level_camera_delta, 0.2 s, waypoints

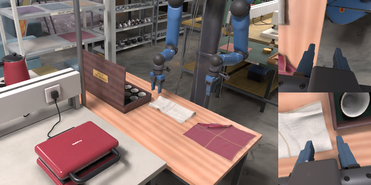R 146 834 1572, 0 100 0, -70 0 71, 48. L 492 804 1505, 0 100 0, 71 0 70, 40. Base. Camera 927, 2 48 88, 100 -3 0

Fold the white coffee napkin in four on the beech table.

R501506500500500500500 L500500500 B500500500
